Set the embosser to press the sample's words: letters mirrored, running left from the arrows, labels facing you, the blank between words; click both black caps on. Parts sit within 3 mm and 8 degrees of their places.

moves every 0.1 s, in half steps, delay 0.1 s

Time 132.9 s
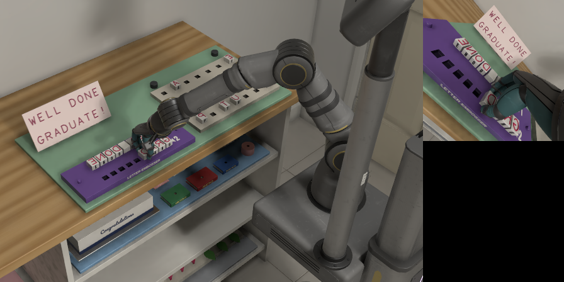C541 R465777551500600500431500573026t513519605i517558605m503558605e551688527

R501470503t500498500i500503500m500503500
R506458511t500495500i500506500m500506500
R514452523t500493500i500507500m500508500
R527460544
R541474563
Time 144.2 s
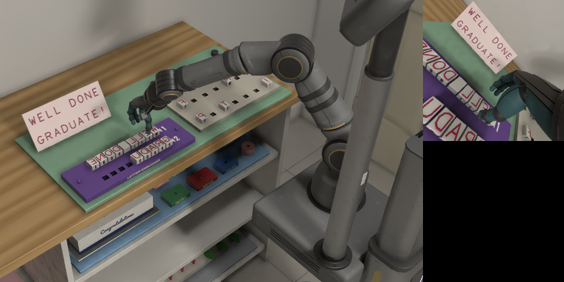C541 R463768574500600500432500573043t512511605i518567606m503567605e552690538

R538498648
R542498643
R547500643
R549504637
R552510634
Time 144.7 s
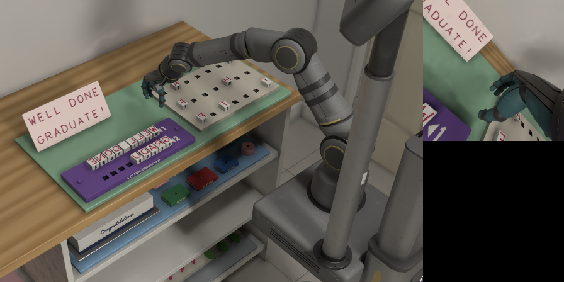C541 R470768603500600500432500573043t512511605i518567606m503567605e555694551

R552516630
R551520621
R544522598e521540559
R535518573
R521512543
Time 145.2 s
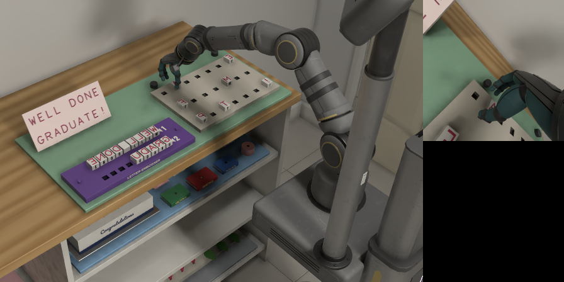C541 R480772627500600500432501573043t512511605i518567606m503567605e559702564

hold
hold
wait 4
R501500498
hold
hold
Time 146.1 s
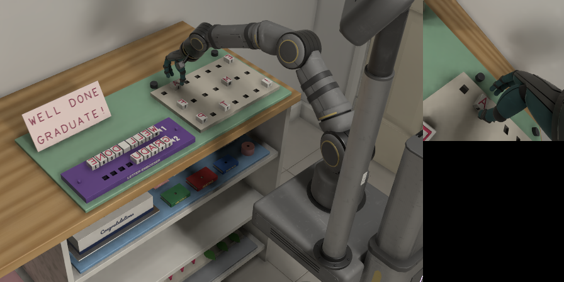C541 R482773630500600500432500573043t512511605i518567606m503567605e560703565

R500498500
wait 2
R501512498t501506500i500495500m501495500
R499522497
R499530497i500495500m500495500
R500526500t500506500i500494500m500495500
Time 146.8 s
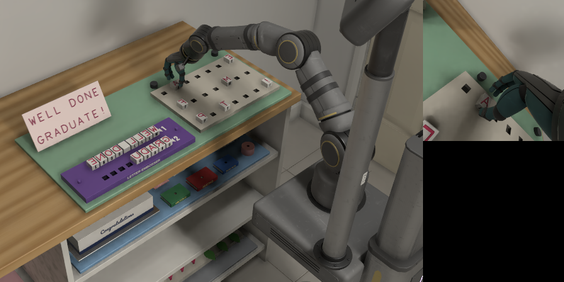C541 R482776630500600500432500573033t513516605i518563606m504562605e559704566

R500518500t500505500i500494500m500495500
Rt500506500i500494500m500495500
Rt500501500i500494500m500495500
Ri500499500m500495500
Rt500506498i500496499m500499499
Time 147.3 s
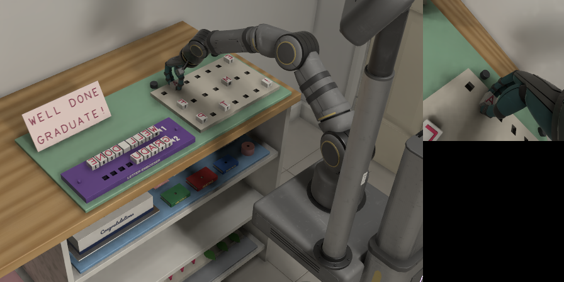C541 R482778630500600500432500573025t513518605i518557606m503556606e559705566

Rt501512497i500495498m500499499
hold
R502500501i500494498m500498499
Rt501509498m500497499
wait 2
R500484500
R501470498
R495456491
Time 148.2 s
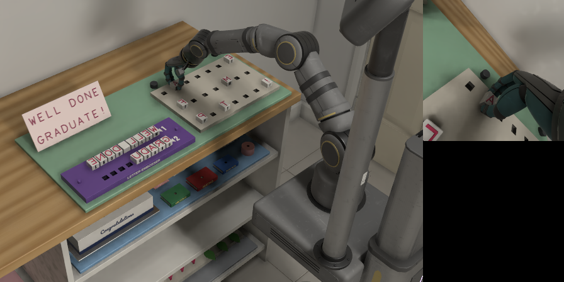C541 R482777630500600500432500573024t513520604i518557605m503557605e559704565

R488450478
R476452453
R465458429
R456472408
R449484392
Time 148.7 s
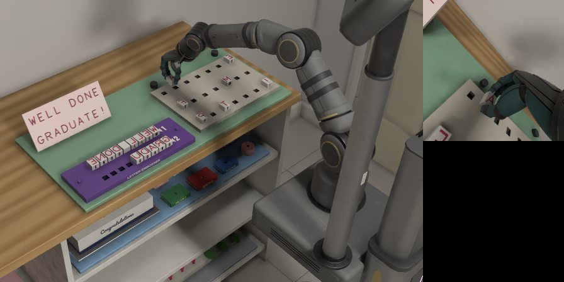C541 R478768622500600500432500573024t513520604i518557605m503557605e558698559

R447494383
R449498379
R450498375
R453498372
R457498369
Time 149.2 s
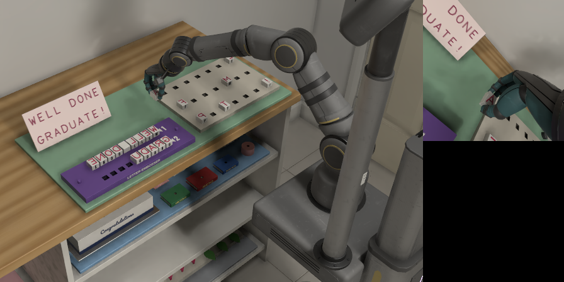C541 R467767598500600500432500573024t513520604i518557605m503557605e553693547

R459498368
R465500366
R469500366
R474500366
R477500367e491496455
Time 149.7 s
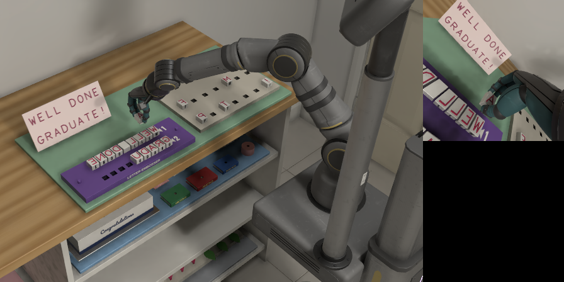C541 R459767571500600500432500573024t513520604i518557605m503557605e549691535

R481504369
R485512375
R490516398
R495516424
R499510456
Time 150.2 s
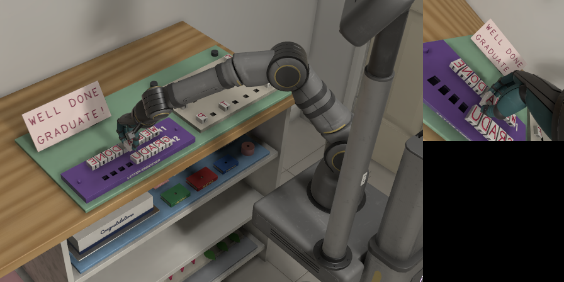C541 R455769546500600500432500573024t513520604i518557605m503557605e547691527

R500504478
hold
hold
hold
hold
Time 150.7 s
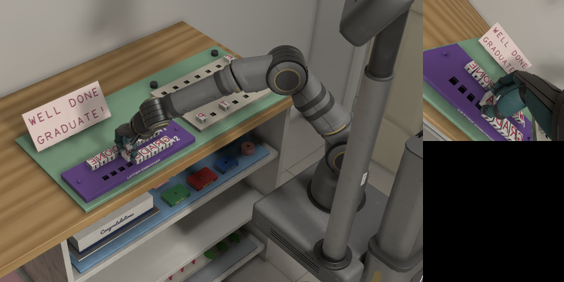C541 R455770542500600500432500573024t513520604i518557605m503557605e547691526

hold
hold
R502498505
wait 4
R501502503
R502506501
R502510501
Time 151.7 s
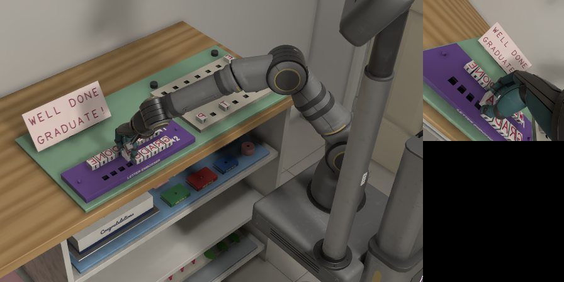C541 R455770542500600500432500573024t513520604i518557605m503557605e547691526

R502512501
R502514501
R502516501
R502516501
R501514503
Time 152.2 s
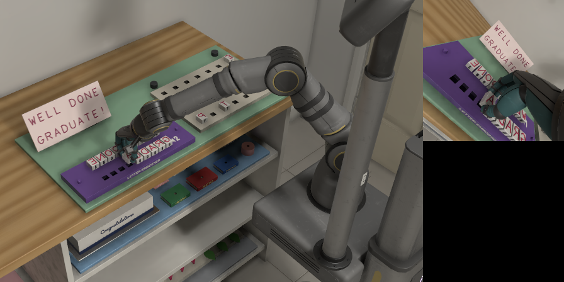C541 R455773542500600500432500573024t513520604i518557605m503557605e546692526

R501514503
R501514503
R501514503
R502510501
R502506501
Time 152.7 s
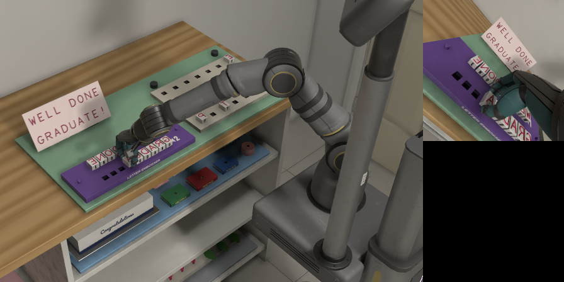C541 R455776542500600500432500573024t513520604i518557605m503557605e545693526

hold
hold
hold
Rt501505499i500497499m500498499
R501498503t500501500i500499500m500499500
Rt500499500i500501500m500501500
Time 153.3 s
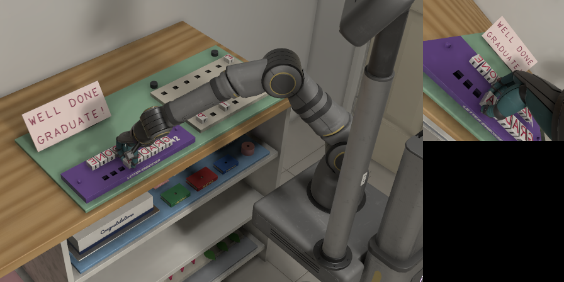C541 R455777542500600500432500573024t513520605i518557605m503557605e545693525

R499496502t500498500i500502500m500502500
R499484502t500498500i500502500m500503500
R501470503t500498500i500503500m500503500
R509456510t500493500i500508500m500508500
R517452522
